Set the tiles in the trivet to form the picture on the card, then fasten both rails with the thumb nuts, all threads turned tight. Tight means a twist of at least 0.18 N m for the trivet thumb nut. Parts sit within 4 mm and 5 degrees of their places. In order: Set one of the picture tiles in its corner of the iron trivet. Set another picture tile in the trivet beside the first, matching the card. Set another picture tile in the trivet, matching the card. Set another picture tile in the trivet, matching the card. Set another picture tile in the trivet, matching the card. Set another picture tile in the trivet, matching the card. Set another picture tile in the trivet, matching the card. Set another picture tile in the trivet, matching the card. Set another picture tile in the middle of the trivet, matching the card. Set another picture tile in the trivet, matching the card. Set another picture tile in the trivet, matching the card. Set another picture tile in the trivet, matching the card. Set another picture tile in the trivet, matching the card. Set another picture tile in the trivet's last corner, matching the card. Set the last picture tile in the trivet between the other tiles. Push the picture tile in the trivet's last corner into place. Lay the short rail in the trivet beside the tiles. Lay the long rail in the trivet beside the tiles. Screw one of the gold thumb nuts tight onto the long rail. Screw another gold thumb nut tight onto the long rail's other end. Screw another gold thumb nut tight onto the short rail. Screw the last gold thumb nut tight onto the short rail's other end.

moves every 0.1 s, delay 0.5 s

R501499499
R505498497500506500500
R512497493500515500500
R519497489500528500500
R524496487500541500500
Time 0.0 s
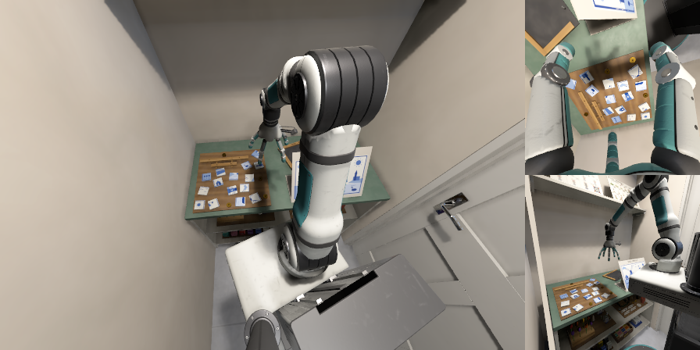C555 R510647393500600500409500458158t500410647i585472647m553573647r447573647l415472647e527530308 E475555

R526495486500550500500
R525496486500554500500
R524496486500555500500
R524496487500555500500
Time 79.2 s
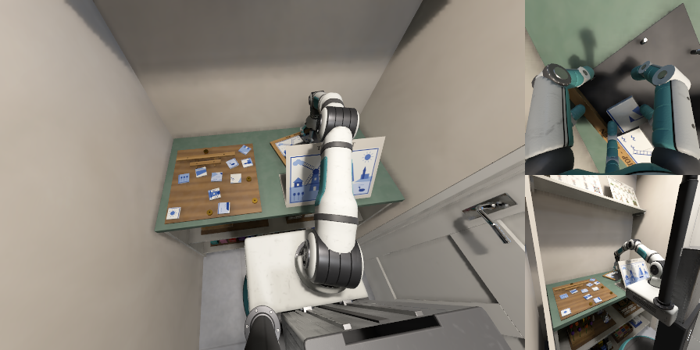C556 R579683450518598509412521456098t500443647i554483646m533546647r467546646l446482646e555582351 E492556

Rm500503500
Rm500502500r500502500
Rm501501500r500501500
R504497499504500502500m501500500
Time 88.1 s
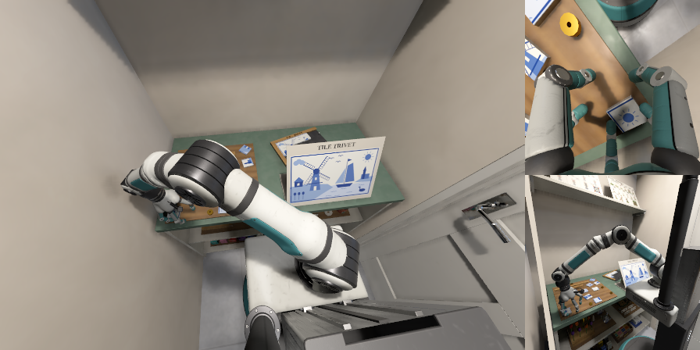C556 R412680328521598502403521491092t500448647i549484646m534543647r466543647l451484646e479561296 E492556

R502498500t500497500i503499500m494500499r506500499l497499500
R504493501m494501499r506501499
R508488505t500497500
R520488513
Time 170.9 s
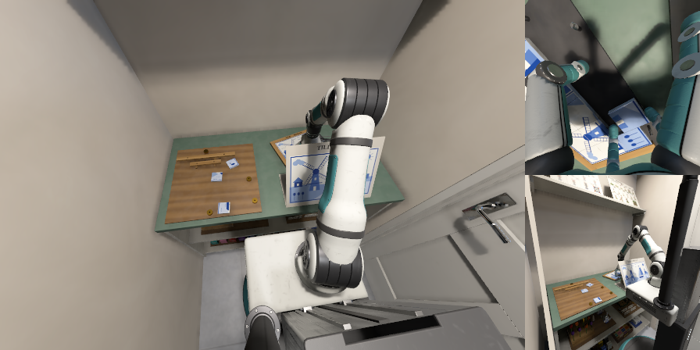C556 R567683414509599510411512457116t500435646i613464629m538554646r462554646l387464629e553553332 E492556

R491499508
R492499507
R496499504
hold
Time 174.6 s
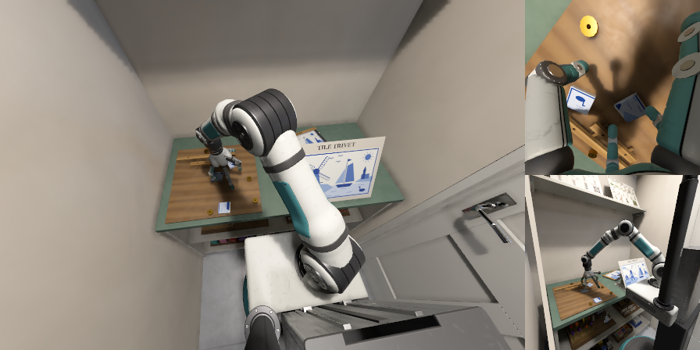C556 R456677378513599502401513494115t500435646i613464629m539553646r462553646l387464629e502553317 E492556

R501503500
R502508500
R502509499
R501507499t500501500m498498500r501498500
R501505499t500505500m496495500r503495500
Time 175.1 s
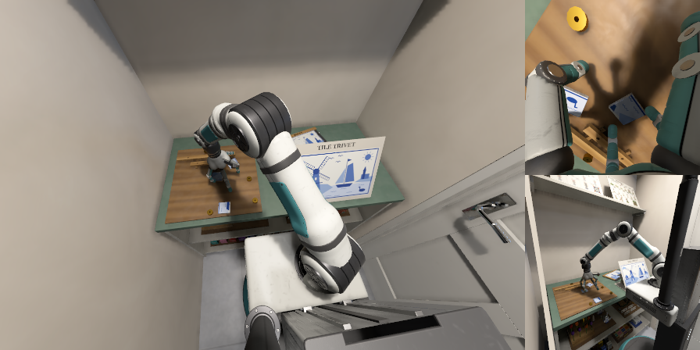C556 R455679377512599501401512494115t500435646i613464629m539553646r462553646l387464629e502554317 E492556

R501504499t500508500m495493500r505493500
R501502499t500510500m497495500r503496500
R500500500m497496500r503496500
R500501499m497496500r503496500
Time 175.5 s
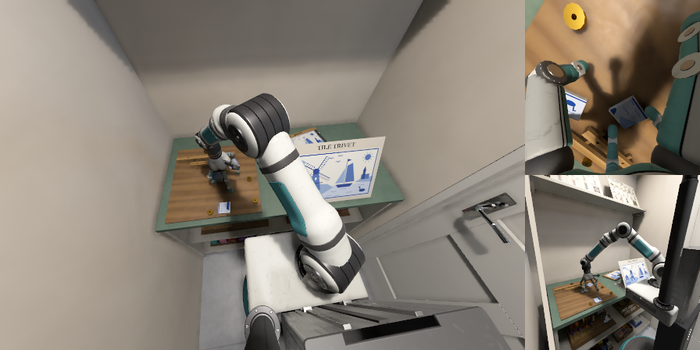C556 R455683377512599501401512494115t500435646i613464629m539553646r462553646l387464629e501555319 E492556

R499501499m499500500r503496500
R499501499t500502500m498499500r502498500l501500501
Rt500506499i499500502m495496500r504496500l504501504
R500501499t500511498i496501503m493493499r507493499l506502505
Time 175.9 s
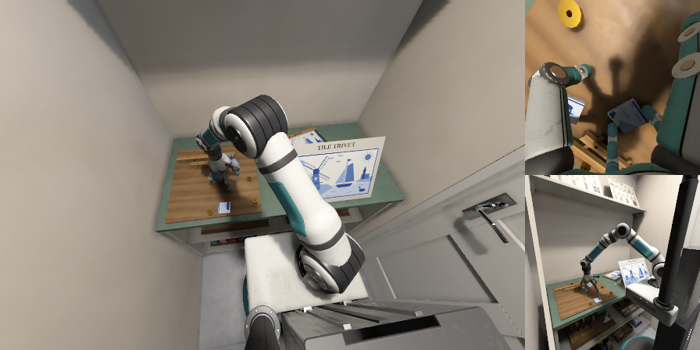C556 R455684377512599501401512494101t500444646i613464629m535548646r465548646l387464629e500556319 E492556

Rt500511498i494502505m492492499r507492499l506502505
R501498498t500495501i501500499m497500501r503500501l497499497
R502494498i503499498m497502501
R501487499m496503501
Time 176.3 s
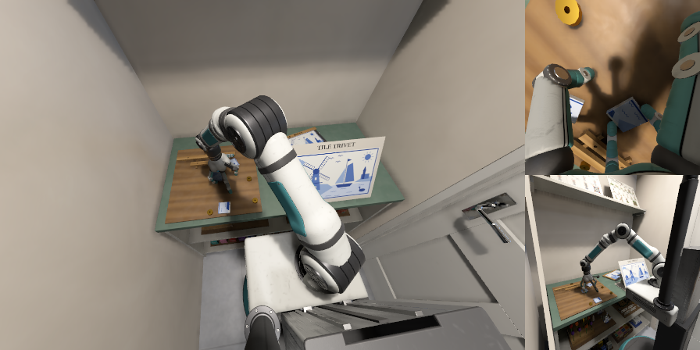C556 R454684378511599501401511494095t500447646i613464629m535545646r466545646l388464629e500556319 E492556

R501483500i502499499r504501500
R501488499m495501500r505500500
R501495499
Rm495500500r506500499
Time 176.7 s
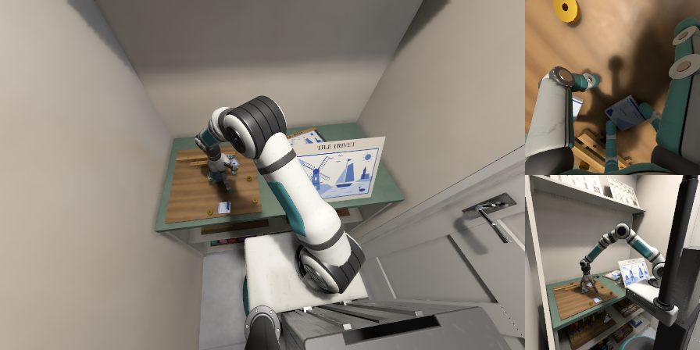C556 R454684377512599501401512494088t500452646i610464631m534542646r466542646l391465632e500556319 E492556

Rm494499500r506499499
Rr507499499
Rm494499499
R502498499t500498500m494500499r506500499
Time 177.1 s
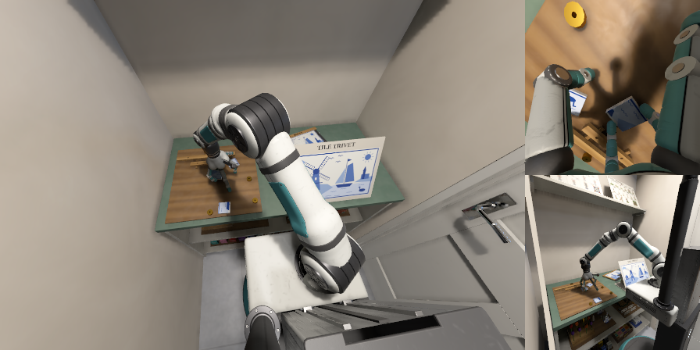C556 R454680377512599501401512494094t500447647i612463630m533544647r466544647l387463629e501554318 E492556

R504493501
R508487503m494500499
R521487509500499500500
R535490516500498500500
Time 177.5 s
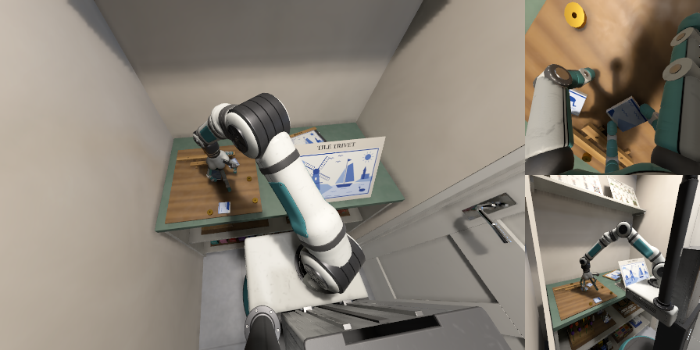C556 R454679377512599501401512494094t500447647i611464631m534545647r467544647l387463629e501554318 E492556

R548492524500497500500m493499499
R556495528500496500500
R560497529500495500500r507500500
R560498528500494499500r507499500
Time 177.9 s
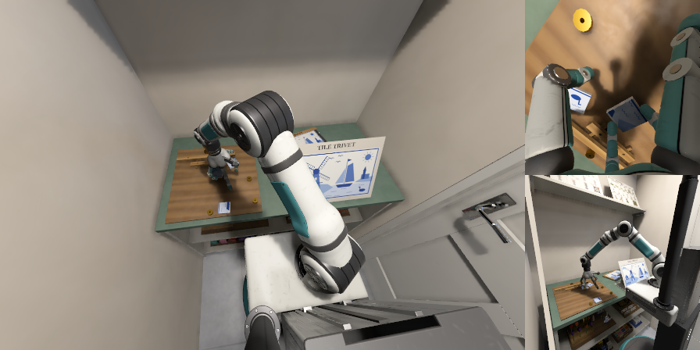C556 R458676379512599501401512493096t500445647i611464631m534546647r467545646l387463629e504552317 E492556

R560498527501494499500
R561498525501494500500
R562499523500494500500m493498500
R562499522500494500500r508498500
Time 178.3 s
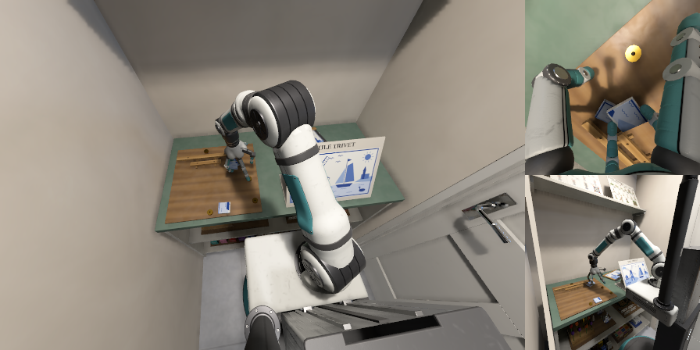C556 R481674391512599501401512487096t500445647i611464631m533545646r467545646l387463629e515549321 E492556

R563499520501494499500
R564498517501494499500
R564498515500494500500m492498499r508498499
R565499514500494500500
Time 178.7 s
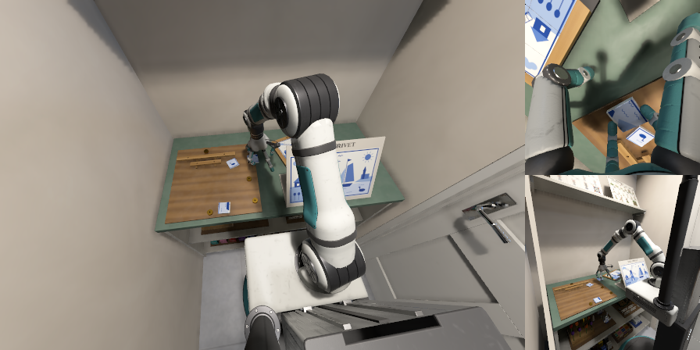C556 R507674403511599502403512478096t500445647i611464631m533545646r467546647l387463629e526548326 E492556

R565500512501494499500
R565500510501494499500
R564500510500495500500r508498499
R561501510500496500500m492498500
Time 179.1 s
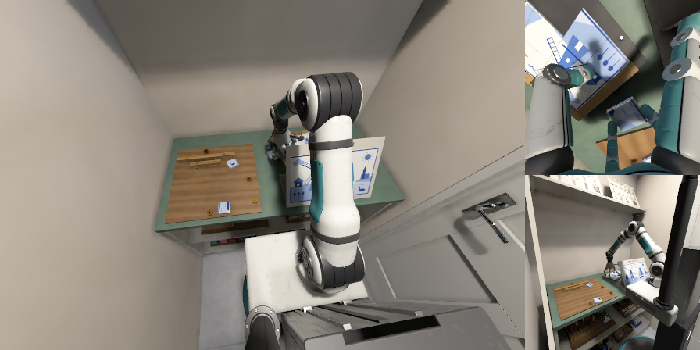C556 R534673411511599503406512469096t500445647i611464631m533545647r467545647l387463629e538549329 E492556

R550504508501497499500
R536504505501498499500
R520506502
R508507501m491498499r508498499
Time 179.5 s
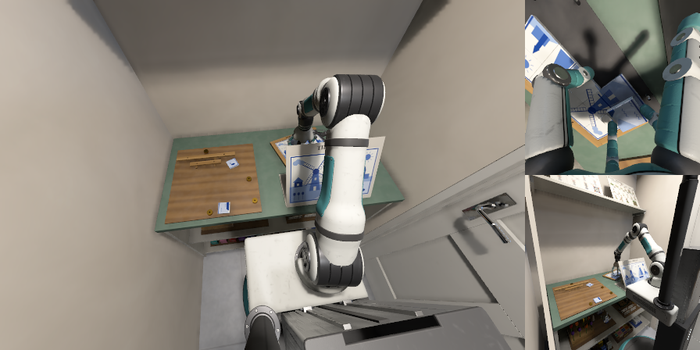C556 R562674417511599505409511461096t500445647i611464631m533545646r467545647l387463629e550551332 E492556

R502505500500499500500
Rm491497499r509498499
hold
hold
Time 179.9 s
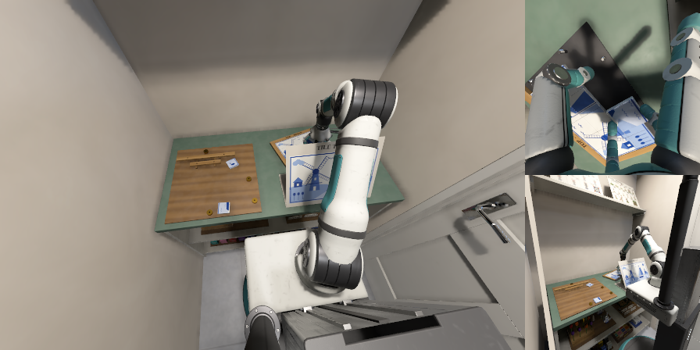C556 R579676420511599505410512458096t500445647i611464631m533545647r467545647l387463629e557555334 E492556

hold
R499499499
hold
Rm490498499
hold
